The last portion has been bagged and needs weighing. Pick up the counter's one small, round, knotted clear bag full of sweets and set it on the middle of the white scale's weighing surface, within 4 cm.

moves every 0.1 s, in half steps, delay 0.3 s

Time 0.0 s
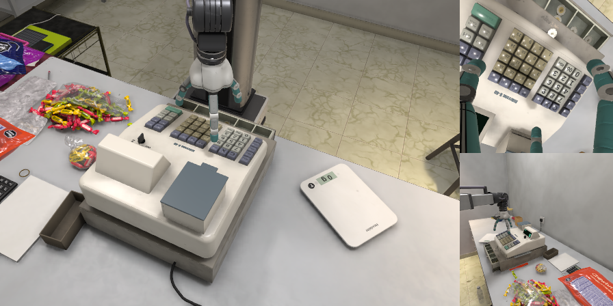C549 R493644405500600500592500461142t500418647i571541647m429541647e493583430

hold
R491500506t500504500i497498500m503498500
R476500516t500507500i494496500m506497500
R457500527t500510500i492495500m508495500
R437500536t500510500i491495500m509495500
R422500541t500502501i496498501m504498501
R411500544t500510502i484491502m516491502
R405500542t500497499i499500499m501500499
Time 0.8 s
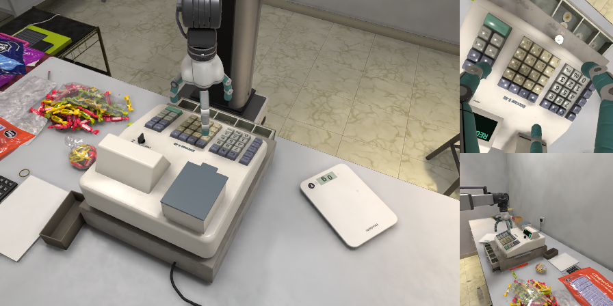C549 R487644410500600500592500461130t500427647i563536647m437537647e489583433

R401500538t500500499i500500499m500500499
R398500531t500499499i504502499m496502499
R395500524t500511501i487492500m513492500
R394500514t500502499i501501499m499500499
R394500507t500499499
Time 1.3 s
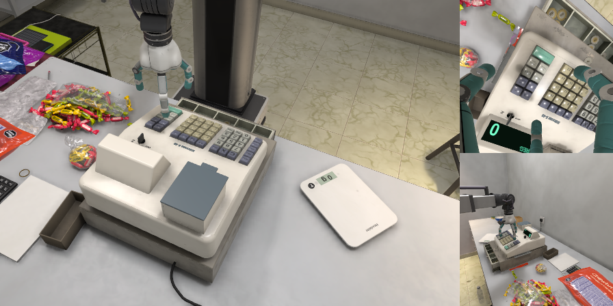C549 R462644420500600500592500461117t500430647i557533647m443533647e469583444

R395500498
R396500489
R397500481
R399500473
R407500468
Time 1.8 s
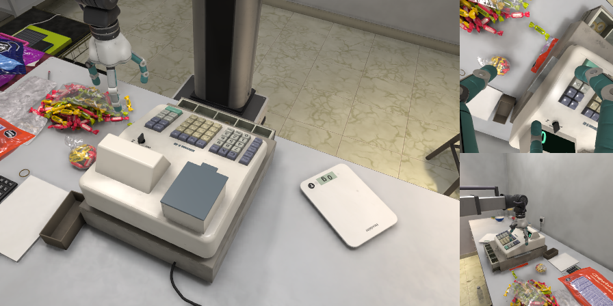C549 R434644423500600500592500461116t500433647i557533647m443533647e445583447

R418500465
R436500470
R456500475
R476500485
R490500494
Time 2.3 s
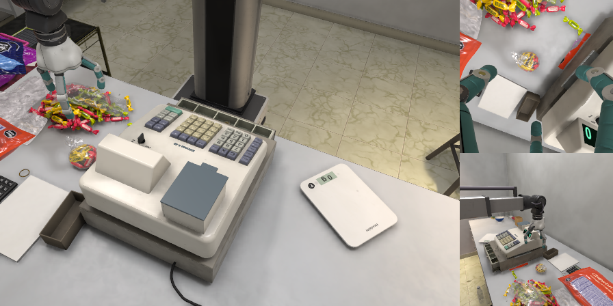C549 R410644415500600501592500461117t500433647i558533646m443533646e422583439

hold
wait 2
R500502500
R500510500e502512501
R500522500e502522501
R500534500e502534501
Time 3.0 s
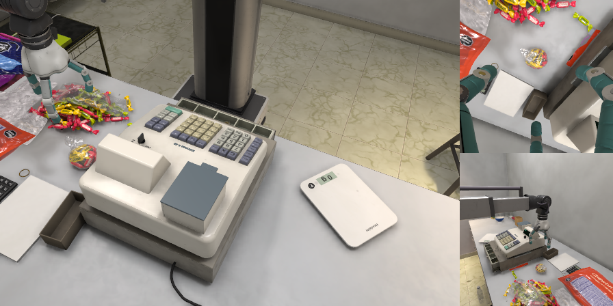C549 R405644413500600500592500461117t500433647i558534646m443533646e417583435

R500544500e502540501
R500554500e502544501
R500558500e502546501
R500558500e502544501
R500560500e502544501
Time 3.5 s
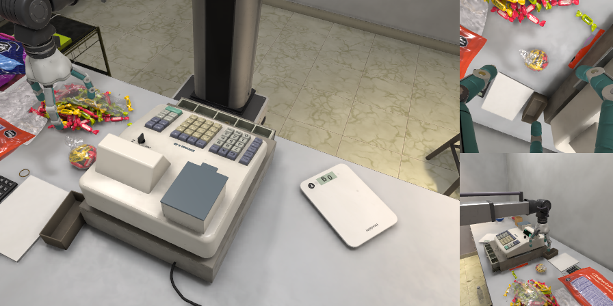C549 R405651413500600500592500461117t500433647i558534646m443533646e417589435

R500558500e502544501
R500558500e502544501
R500556500e502544501
R500560500e502544501
R500558500e502544501
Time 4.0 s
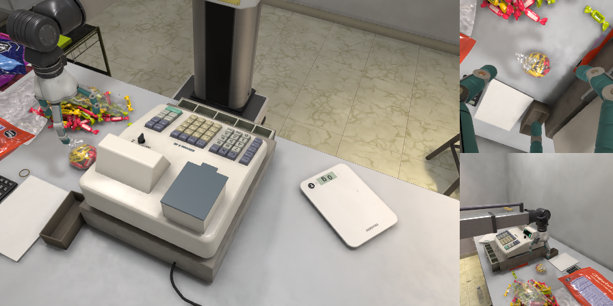C549 R405663413500600500592500461117t500433647i558534646m443533646e417602435

R500556500e502544501
R500558500e502544501
R500558500e502544501
R500558500e502544501
R500558500e502544501
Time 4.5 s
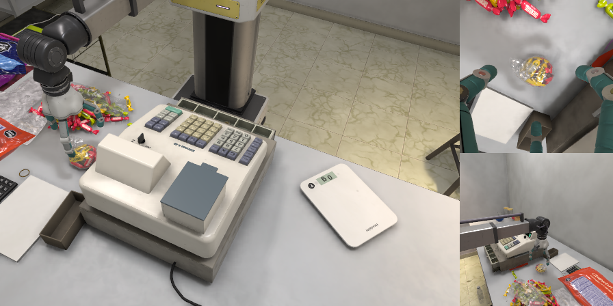C549 R405676413500600500592500461117t500433647i558534646m443533646e417614435

R500558500e502544501
R500554500e502544501
R500546500e502544501
R500532500e502532501
R500516500e502516501
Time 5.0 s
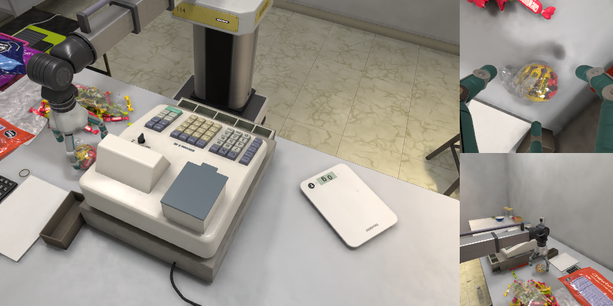C549 R405688413500600500592500461117t500433647i558534646m443533646e417627435

hold
hold
Rt500502500i499499500m501500500
Rt500506500i496498500m504498500
Rt500509500i493496500m507496500
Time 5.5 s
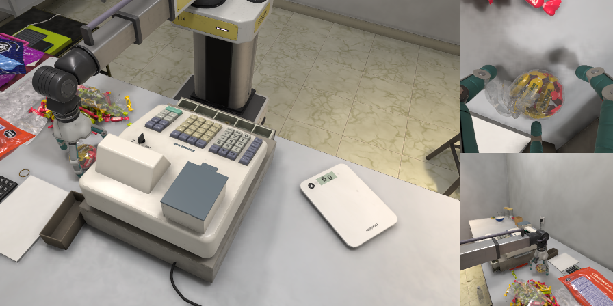C549 R405695413500600500592500461117t500433647i558534646m443533646e417634435

Rt500511500i491495500m509495500
Ri490494500m510494500
Rt500505500i490494500m510494500
Rt500504500i490494500m510494500
Rt500505500i490494500m510494500
Rt500507500i490494500m510494500
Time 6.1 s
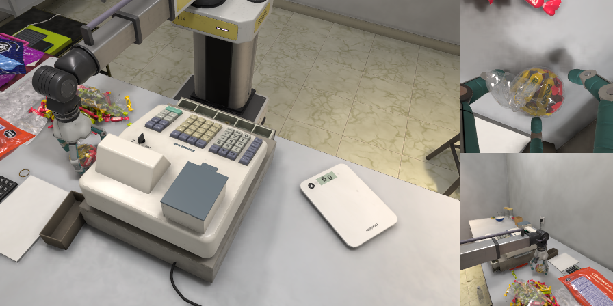C549 R405695413500600500592500461092t500446647i547527646m453527646e417634435

Rt500508500i490494500m510494500
Rt500509500i490494500m510494500
Rt500511500i490494500m510494500
Rt500512500i490494500m510494500
Rt500512500i495497500m505497500
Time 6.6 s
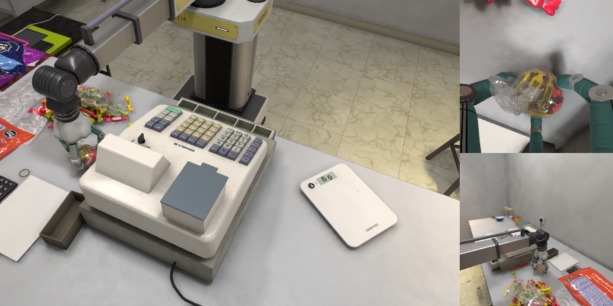C549 R405695413500600500592500461066t500454647i534520647m466519647e417634435

Rt500512499i494496499m506497499
Rt500503499i495497498m505497498
Rt500505498i489493496m511493496
Rt500506498i488493496m513492496
hold
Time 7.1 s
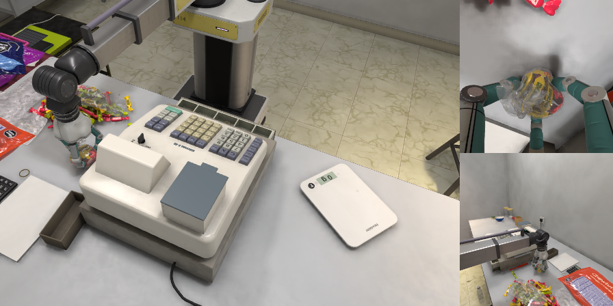C549 R405695413500600500592500461047t500467647i527516647m473516648e417634435

hold
Rt500506499i493496498
hold
Ri494496498m507496498
Rt500505499i494496498
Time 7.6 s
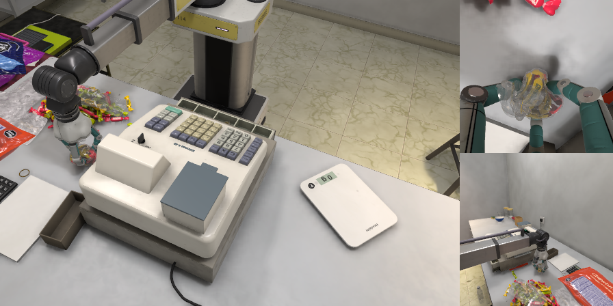C549 R405695413500600500592500461034t500470646i520512645m481511646e417634435

Rt500505499i494496498
Rt500506499i494496498m506496498
Ri494496498
R500496500
R500488500t500503499i496498499m504498499e502488501
R500478500t500502499i498498499m503498499e502478501
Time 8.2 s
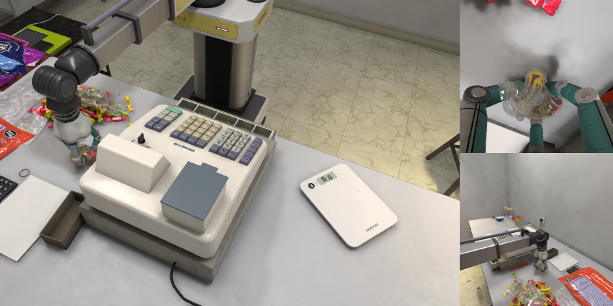C549 R405695413500600500592500461029t500472646i517510645m483510646e417634435

R500468500t500501500i499499500m502499500e502468501
R500458500i499499500e502460501
R500450500t500501500i499499500m501499500e502456501
R499442502e502454501
R499442502e502456501
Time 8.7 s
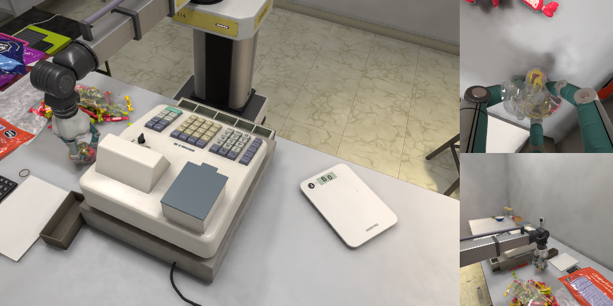C549 R405691413500600501592500461029t500472646i517510646m482510646e417630435

R500442500e502456501
R500442500i499499500e502456501
R500440500e502456501
R500442500e502456501
R500442500e502456501
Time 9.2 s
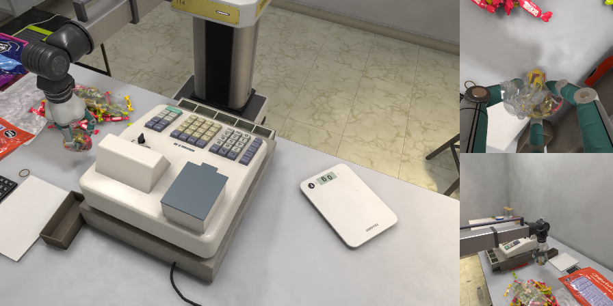C549 R405679413500600501592500461031t500472647i518511647m482511647e417617435

R500442500e502456501
R500440500e502456501
R500442500e502456501
R500440500e502456501
R500440500e502456501
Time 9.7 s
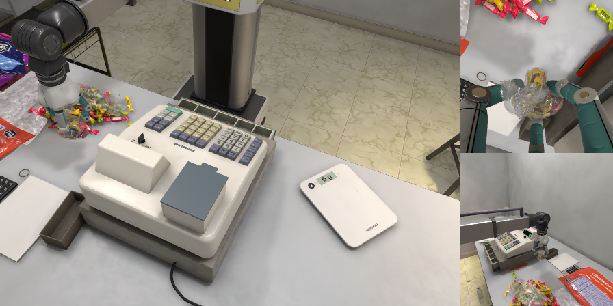C549 R405666413500600501592500461031t500472647i519511647m482511647e417605435

R500442500t500501500e502456501
R500442500m501499499e502456501
R500442500e502456501
R500442500e502456501
R500448500e502456501
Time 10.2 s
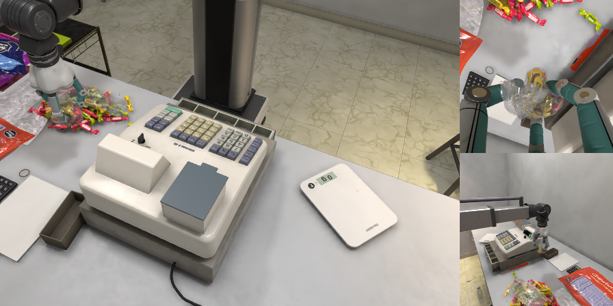C549 R405654413500600501592500461031t500472647i519511647m482511647e417592435

R500458500e502458501
R500472500e502472501
hold
hold
hold
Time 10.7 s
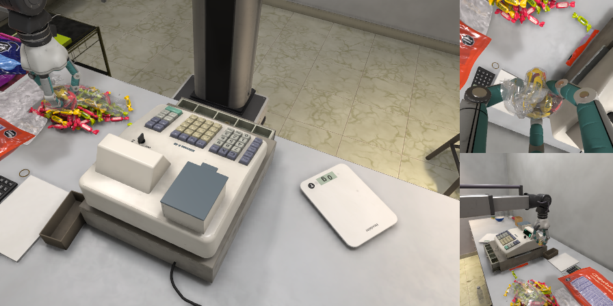C549 R405642413500600500592500461032t500471647i519511647m481511647e417580435

hold
hold
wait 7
R519498507
R538498514
R565500517
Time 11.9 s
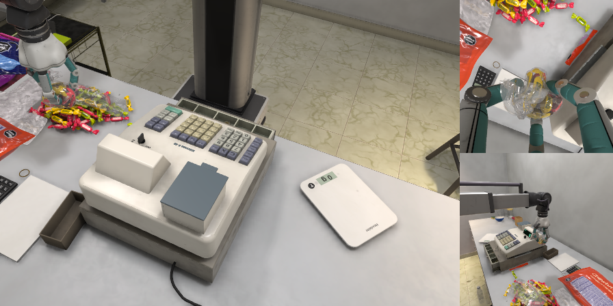C549 R405640413500600500592500461032t500472647i519511647m481511647e417579435

R582500516
R601500511
R611500508
R613500500
R615500494
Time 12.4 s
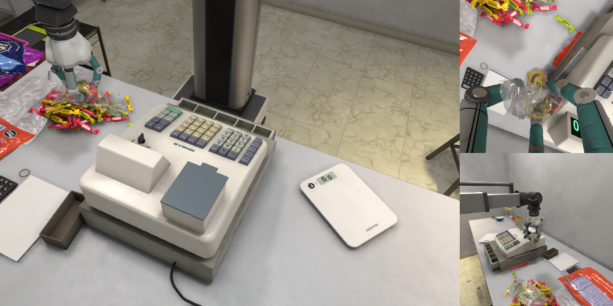C549 R420640416500600500592500461032t500472647i519511647m481511647e428579438

R615500489
R614500486
R612500483
R612500483
R611500480
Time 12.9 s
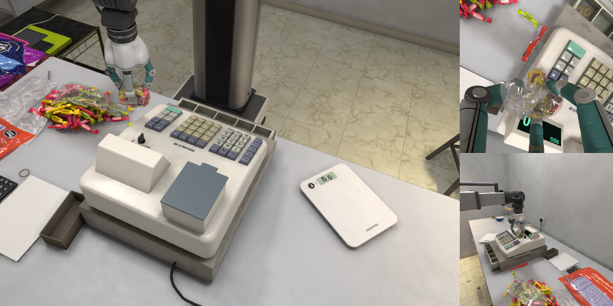C549 R451640415499600500592501461032t500472647i519511647m481511647e454579439

R613500478
R612500475
R613500474
R611500473
R610500472
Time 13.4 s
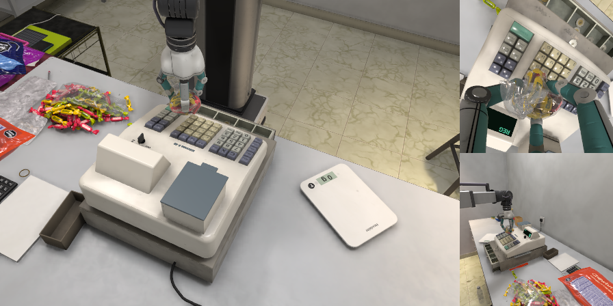C549 R481640409499600501592501461032t500472647i519511647m481511647e480579435

R610500472
R611500470
R612500468
R610500467
R610500467
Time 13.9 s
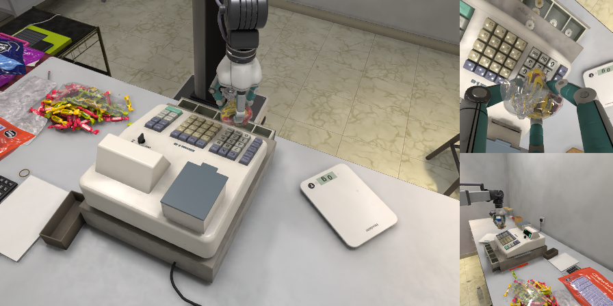C549 R511640402499600501592501461032t500472647i519511647m481511647e505579427

R610500467
R610500467
R608500466
R608500466
R609500464
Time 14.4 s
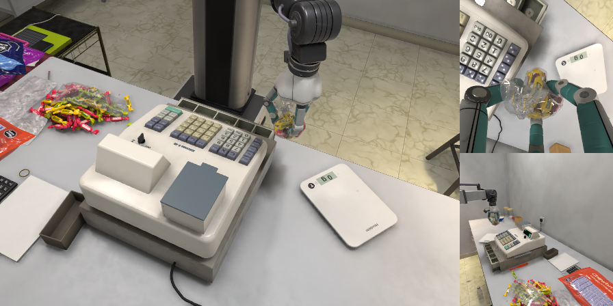C549 R540640392499600500592501461032t500472647i519511647m481511647e532579417

R609500464
R605500464
R596500468
R583500472
R563498478
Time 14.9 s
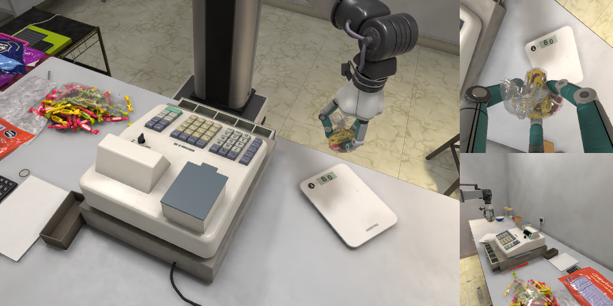C549 R569640383499600500592501461032t500472647i519511647m481511647e558579407

R543498484
R521500492
hold
hold
hold
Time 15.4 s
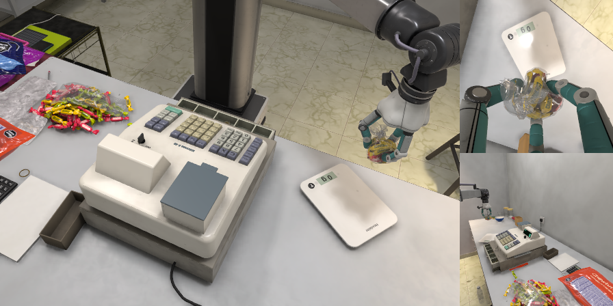C549 R587640376499600500592501461032t500472647i519511647m481511647e576579399

hold
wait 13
R500502500
R500510500e500512500
R500524500e500524500
R500536500e500536500
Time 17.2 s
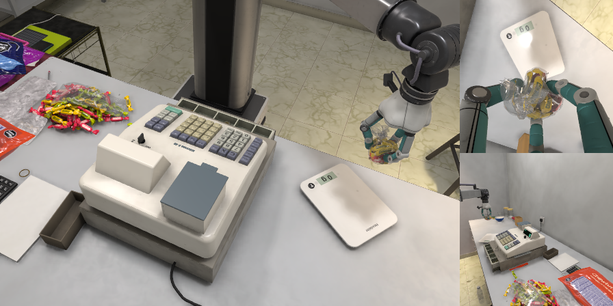C549 R587640376500600500592500461032t500472647i519511647m481511647e577579399

R500544500e500542500
R500552500e500544500
R500558500e500546500
R500558500e500544500
R499556502e500544500
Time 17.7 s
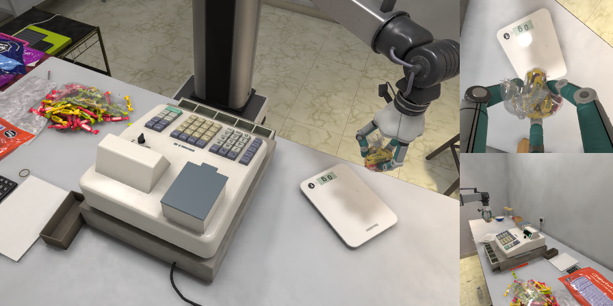C549 R587649376500600500592500461032t500472647i519511647m481511647e577586399

R499558502e500544500
R500558500e500544500
R500556500e501544498
R500558500e500544500
R500558500e500544500
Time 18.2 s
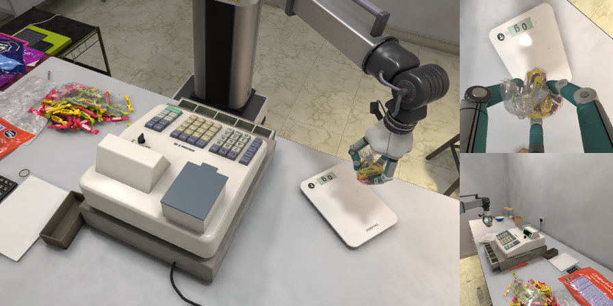C549 R587661377500600500592500461032t500472647i519511647m481511647e577598399

R500556500e500544500
R500556500e500544500
R500556500e500544500
R500556500e500544500
R500556500e500544500
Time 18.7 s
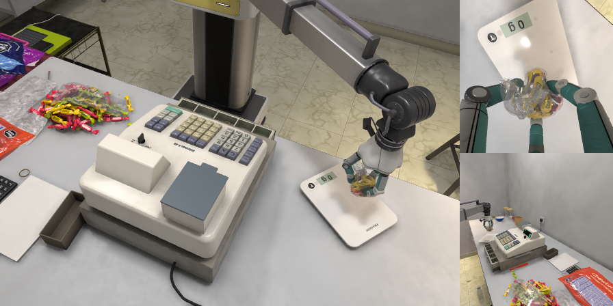C549 R587674376500600500592500461032t500472647i519511647m481511647e577611399

R500556500e500544500
R500552500e500544500
R499542502e500542500
R499528502e500528500
hold
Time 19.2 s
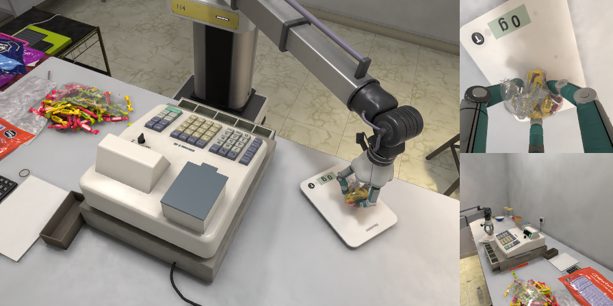C549 R587686376500600500592500461032t500472647i519511647m481511647e577623399

hold
hold
hold
hold
hold
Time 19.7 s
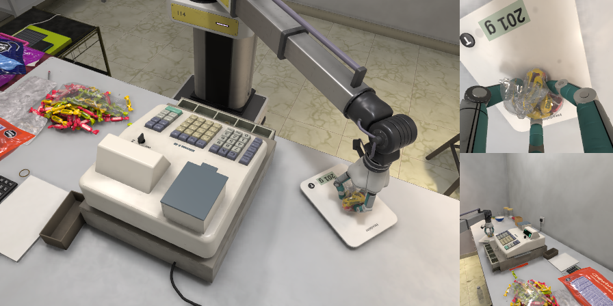C549 R587691377500600500592500461031t500472647i518511647m481511646e577629399

hold
hold
Rt500497500i504502500m497502501
Rt500484501i518510501m483510502
Rt500472500i530517500m470517501
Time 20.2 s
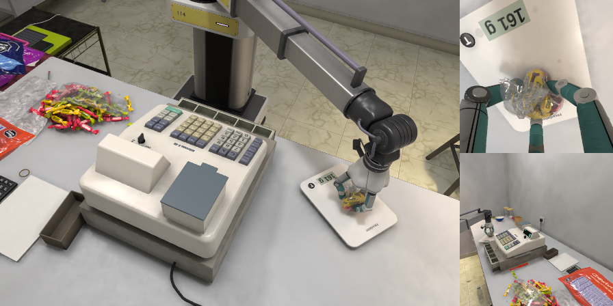C549 R587691377500600500592500461031t500472647i518511647m481511646e577629399

Rt500473499i529517499m470517499
hold
hold
hold
Rm499501500
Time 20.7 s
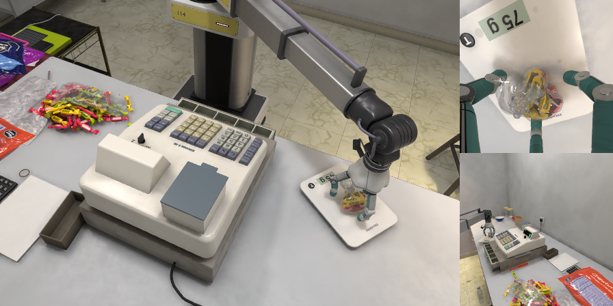C549 R587691377500600500592500461093t500444647i547527648m454527648e577629399

hold
hold
hold
hold
hold
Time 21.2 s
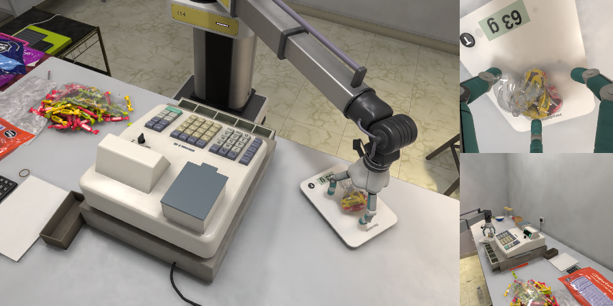C549 R587691377500600500592500461104t500440646i552530646m448530647e577629399

hold
hold
R500494500
R500482500e500484500
R500468500e500468500
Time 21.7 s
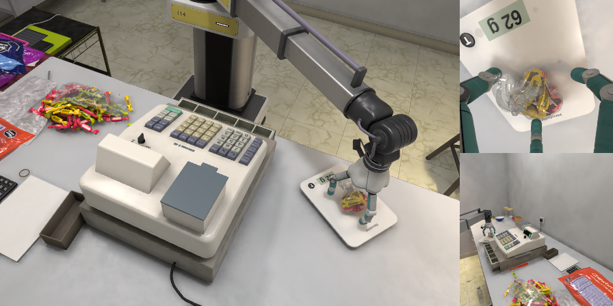C549 R587691377500600500592500461104t500440646i552530646m448530647e577629399

R500454500e498460499
R500442500e498456499
R500440500e498454499
R500440500e500456500
R500442500e500456500
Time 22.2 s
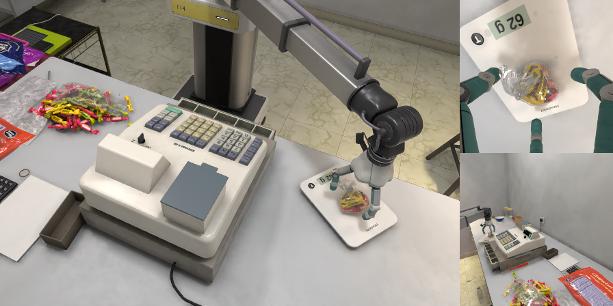C549 R587684376500600500592500461104t500440646i552530646m448530647e577624399

R500440500e500456500
R500442500e498456499
R500444500e498456499
R500452500e498456499
R500468500e500468500
